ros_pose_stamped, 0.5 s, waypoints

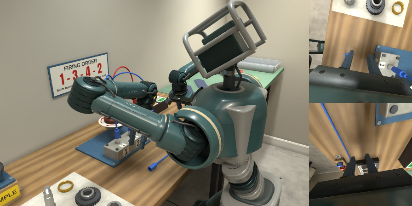R 316 -227 932, -1 -37 -93, 100 4 -3, 30. L 300 164 948, -2 36 -93, 100 -1 -3, 40. Base. Camera -248 801 1466, 54 -75 -39, -81 -59 -1
right_pose: {position: {x: 0.3156, y: -0.2274, z: 0.9318}, orientation: {x: 0.677, y: 0.712, z: -0.140, w: 0.124}}
right_gripper: {position: 0.0301}
left_pose: {position: {x: 0.2996, y: 0.1637, z: 0.9478}, orientation: {x: -0.701, y: -0.688, z: -0.122, w: 0.139}}
left_gripper: {position: 0.0402}
base: {forward: 0.0000, left: 0.0000, turn_left: 0.000}

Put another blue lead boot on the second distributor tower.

right_pose: {position: {x: 0.2893, y: -0.2595, z: 0.9097}, orientation: {x: 0.672, y: 0.677, z: -0.208, w: 0.216}}
left_pose: {position: {x: 0.2829, y: 0.1456, z: 0.9116}, orientation: {x: -0.676, y: -0.675, z: -0.205, w: 0.212}}
base: {forward: 0.0000, left: -0.0002, turn_left: 0.000}
